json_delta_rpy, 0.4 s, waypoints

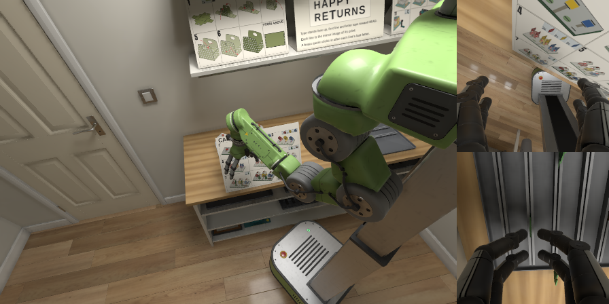R 413 -554 96, -5 -5 -100, -89 46 2, 13, tips 19 -15 146, 18 15 147, -18 15 147, -18 -15 147. L 404 218 219, 0 0 -100, 0 -100 0, 126, tips 18 74 147, 18 -74 147, -18 -74 147, -18 74 147. Base. Camera -67 562 932, 59 -35 -73, -60 -79 -10

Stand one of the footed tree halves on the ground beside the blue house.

{"right": {"position": {"x": 14.9, "y": 93.8, "z": -7.1}, "rotation": {"roll": -24.0, "pitch": 11.4, "yaw": -2.0}, "thumb": {"thumb_x": 0.1, "thumb_y": -0.2, "thumb_z": 0.0}, "index": {"index_x": 0.0, "index_y": -0.1, "index_z": 0.0}, "ring": {"ring_x": 0.0, "ring_y": -0.4, "ring_z": -0.2}}, "left": {"position": {"x": 0.6, "y": 1.0, "z": -0.5}, "rotation": {"roll": -0.1, "pitch": 0.0, "yaw": 0.0}}, "base": {"forward": -0.1, "left": -0.1, "turn_left": 0.0}}
